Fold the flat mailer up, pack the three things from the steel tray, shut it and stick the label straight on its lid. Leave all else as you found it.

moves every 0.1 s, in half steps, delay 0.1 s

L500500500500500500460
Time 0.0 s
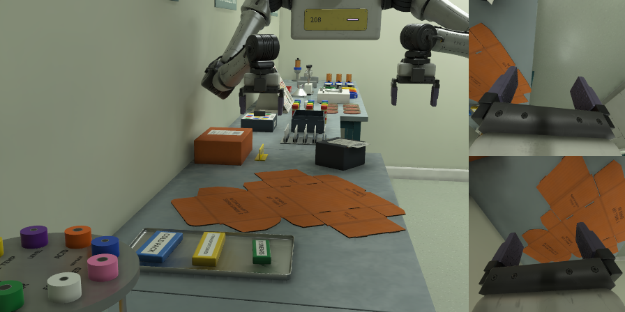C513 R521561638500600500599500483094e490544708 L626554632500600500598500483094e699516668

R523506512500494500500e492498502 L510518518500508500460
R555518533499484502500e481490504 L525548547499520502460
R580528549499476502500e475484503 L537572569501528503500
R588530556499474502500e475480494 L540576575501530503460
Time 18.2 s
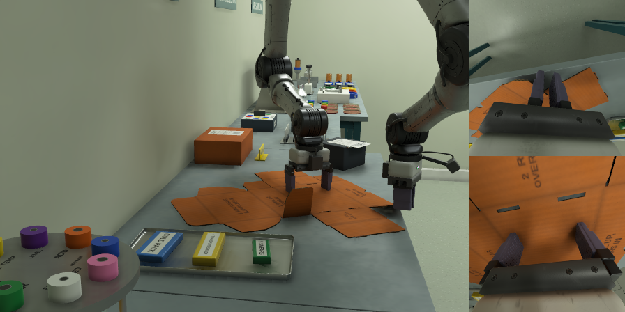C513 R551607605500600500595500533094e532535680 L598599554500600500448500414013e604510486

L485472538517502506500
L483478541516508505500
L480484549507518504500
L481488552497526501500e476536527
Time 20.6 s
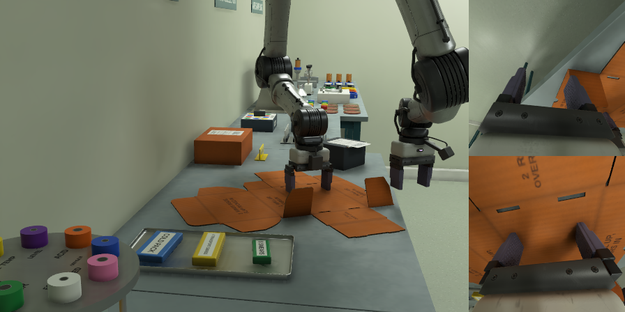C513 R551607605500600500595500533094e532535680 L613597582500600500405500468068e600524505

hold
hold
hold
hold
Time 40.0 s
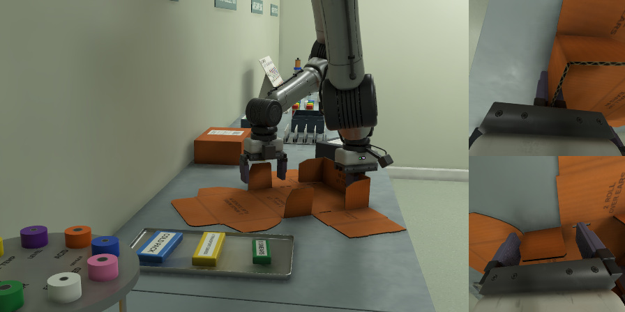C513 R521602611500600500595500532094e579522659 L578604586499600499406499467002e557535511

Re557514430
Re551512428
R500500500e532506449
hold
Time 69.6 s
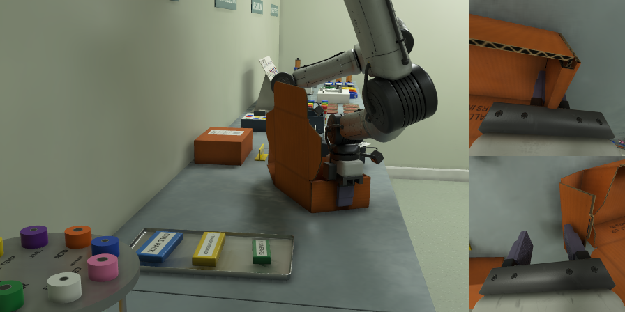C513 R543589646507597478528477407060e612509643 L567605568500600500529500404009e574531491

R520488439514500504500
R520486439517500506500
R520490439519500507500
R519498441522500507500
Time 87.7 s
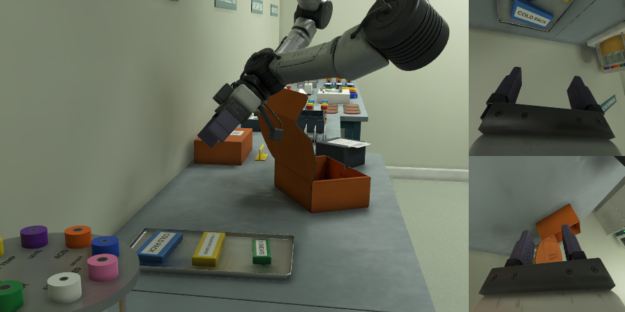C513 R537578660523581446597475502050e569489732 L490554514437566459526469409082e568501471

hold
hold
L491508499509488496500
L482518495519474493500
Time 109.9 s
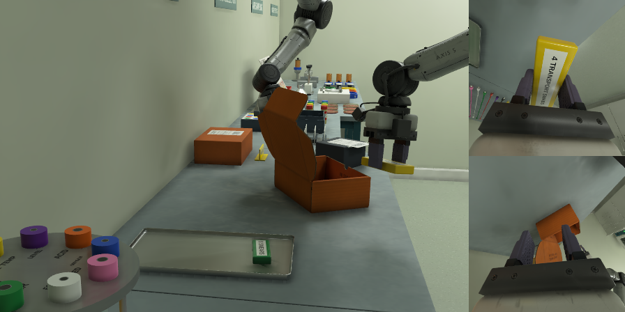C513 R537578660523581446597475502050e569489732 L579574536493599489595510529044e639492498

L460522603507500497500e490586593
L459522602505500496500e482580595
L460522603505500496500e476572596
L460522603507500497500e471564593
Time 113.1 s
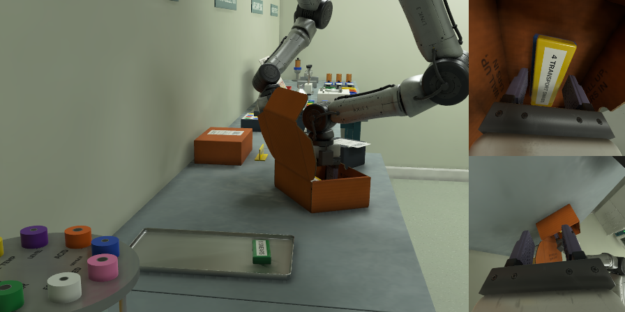C513 R537578660523581446597475502050e569489732 L556598595500600500596500530062e620525549

L517428473500504500500e533482467
L528440452501508503500e537474445
L541454436500514504500e543466425
L553464420500516504500e546458406
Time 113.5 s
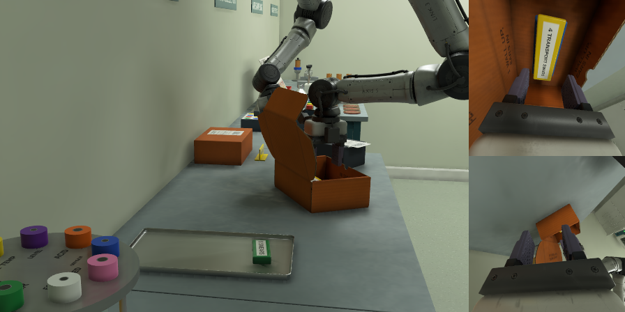C513 R537577660523581446597475502050e569489732 L561584588499600501597501526058e628520538

L556470412500516504500e542448397
L558472409500518504500e538438389
L557472411500518504500e531428389
L557472411500518504500e523422386
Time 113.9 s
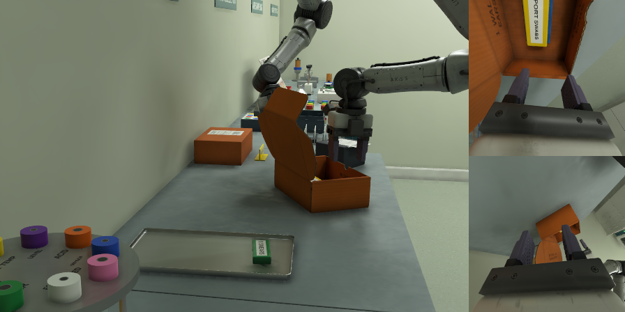C513 R537578660523581446597475502050e569489733 L573578570496600501599504513058e636508516

L557472411500516504500e515414388
L558474409498516506500e506404387
L557472411498516506500e493398391
L557472411500518504500e480396394
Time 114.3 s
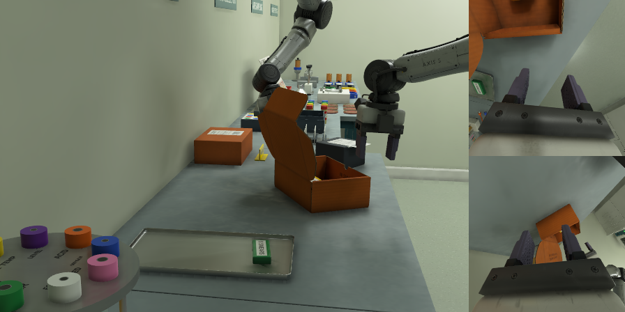C513 R537578660523581446597475502050e569489732 L586571549491600501600509500058e637488493

L554474411500518504500e465398399
L541478417500516504500e443412404
L522484424500514504500e432430416
L490494437499510502500
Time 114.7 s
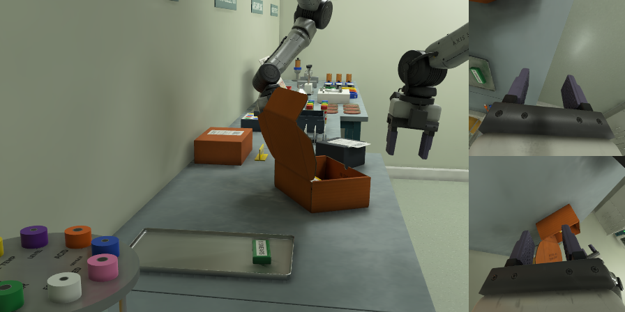C513 R537578660523581446597474502050e569489733 L595566534489599502599512489058e626469472

L461504449499502497500
L429514462499498494500
L409520468499496494500
L397522472498496496500
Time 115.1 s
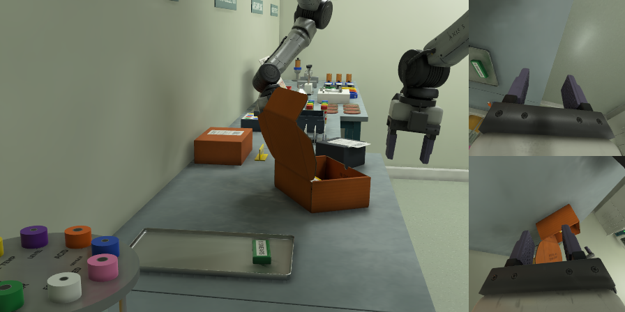C513 R537578660523581446597475502050e569489733 L582568523491600502599509488058e619470468

L397524472499496497500
L396524474500496496500
L396524474500496496500
L396522474500496496500
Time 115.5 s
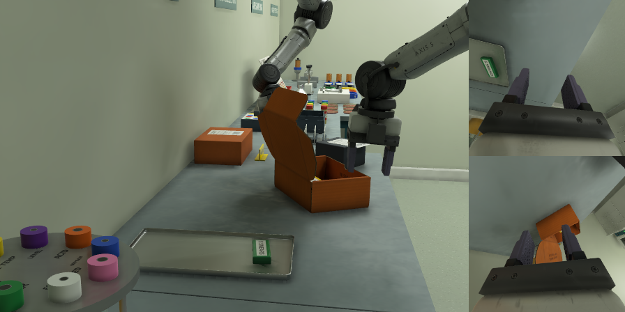C513 R537578660523581446597475502050e569489733 L560573517494600501599506490058e614483471

L397522472498496496500
L397522472498496496500
L396524474499496497500
L396524474500496496500
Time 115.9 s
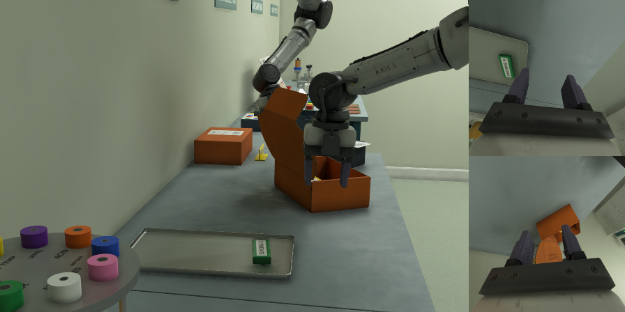C513 R537578660523581446597475502050e569489733 L541577512496600500600504493058e605497475

L399522473500496496500
L397522472498496496500
L405522475498496496500
L439514485e450524511
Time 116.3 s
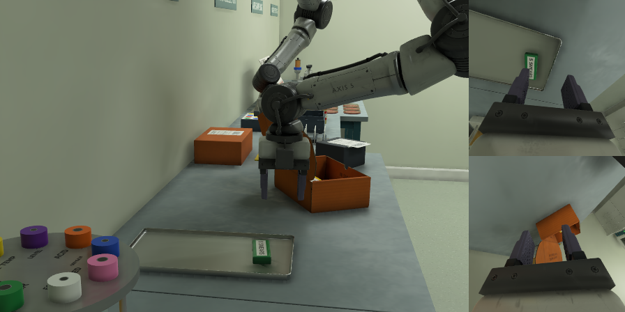C513 R537578660523581446597475502050e569489733 L520582506500600500600500496058e590509480

L478504493
hold
hold
L500534488500498500500
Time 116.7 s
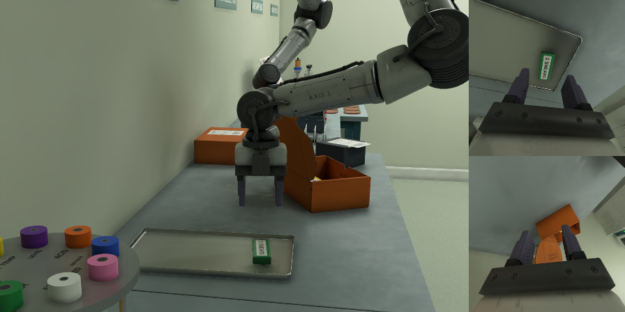C513 R537578660523581446597475502050e569489732 L515583505500600500600500496058e587509480

L501566472502496501500
L502576471
L502564475499498502500
L501554484
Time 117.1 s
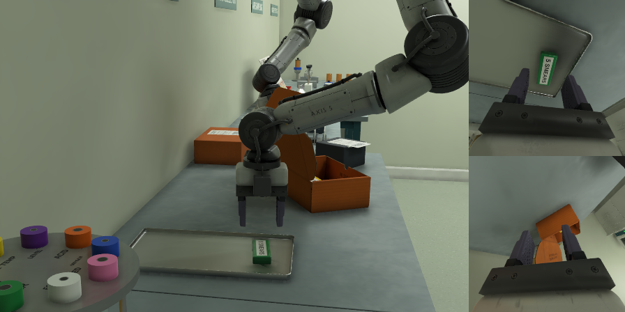C513 R537578660523581446597475502050e569489732 L515596500500600501600500498058e586513484

L501546491
L500538496
L498530499
L500518500
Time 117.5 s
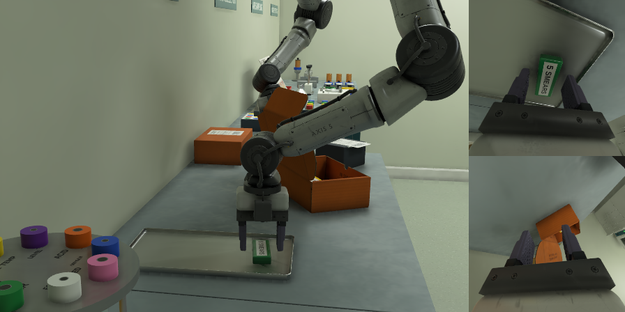C513 R537578660523581446597475502050e569489732 L515605498500600500600500499058e584517487

L500506500
hold
L500500500500500500496
L500500500
hold
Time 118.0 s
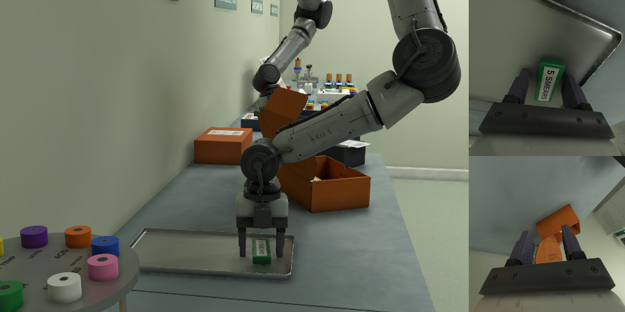C513 R537578660523581446597475502050e569489732 L515606498500600500600500499058e583517487

hold
L500500500500500500496
hold
L500500500500500500496
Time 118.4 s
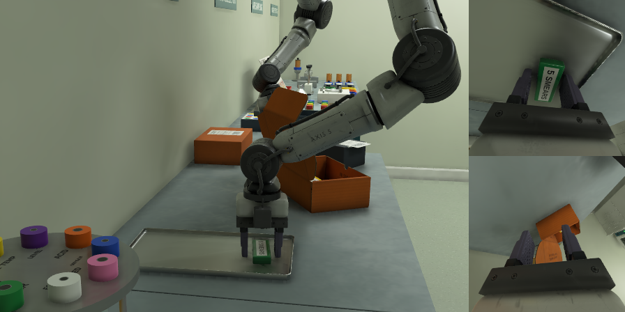C513 R537578660523581446597475502050e569489732 L515606498500600500600500499051e583517487

hold
L500500500500500500496
hold
L500500500500500500496
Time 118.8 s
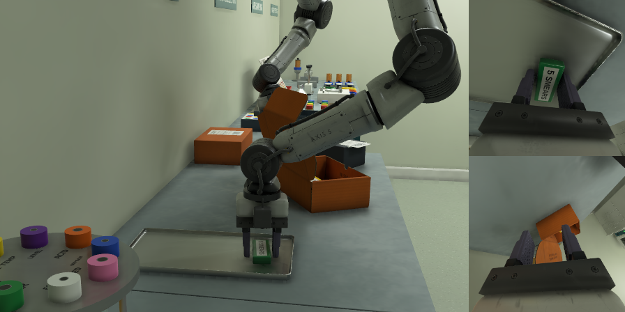C513 R537578660523581446597475502050e569489732 L515606498500600500600500499043e583517487

hold
L500500500500500500496
hold
L500500500500500500496
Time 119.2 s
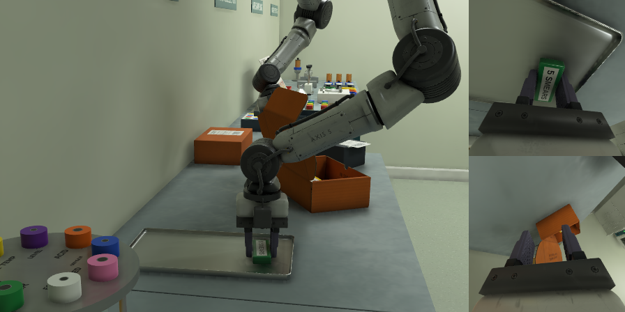C513 R537578660523581446597475502050e569489732 L515606498500600500600500499035e583517487

hold
L500496500
L500478500
L500460500500500500496
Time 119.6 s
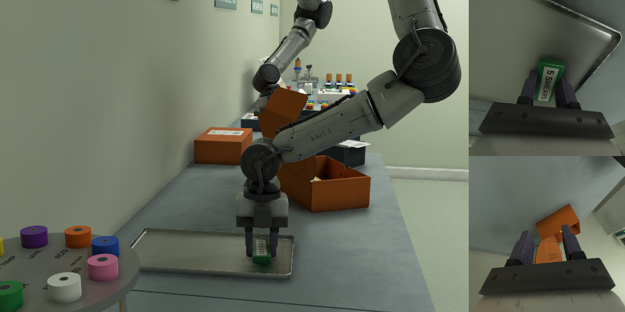C513 R537578660523581446597475502050e569489732 L515604498500600500600500499033e584516487

L501468498
L500486500
hold
hold
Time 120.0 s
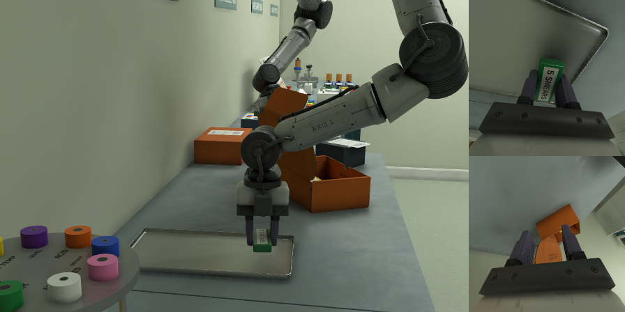C513 R537578660523581446597475502050e569489733 L515601498500600500600500499033e585515485

L541484514500496500500e533482485
L582468531500490500500e566464478
L608460538501488498500
L605458541501490498500
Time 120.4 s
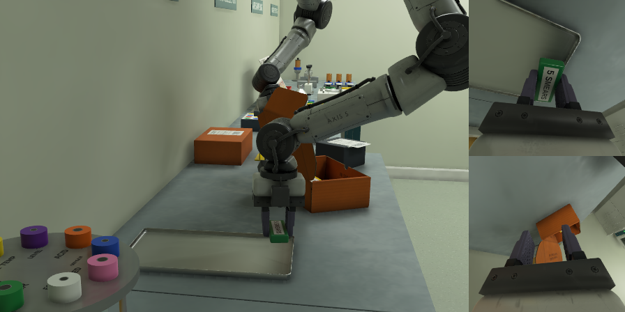C513 R538578660523581446597474502050e569489732 L529595503500600500600500504033e596509482

L598458539501490498500
L600460540501488498500
L603460540501488498500
L602460541499490497500e557442484
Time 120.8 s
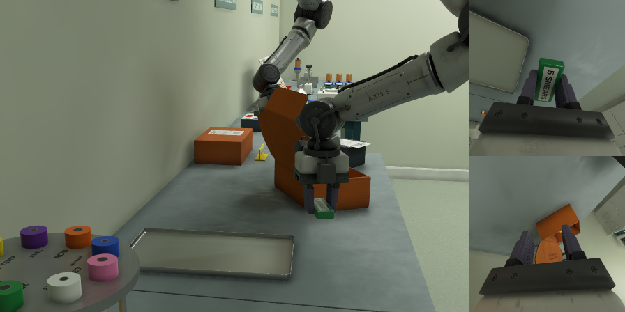C513 R537578660523581446597475502050e569489732 L552585513501600501599499513033e611498479

L600460540499490497500
L600460540501490498500
L601460539501488498500
L601460539500490500500
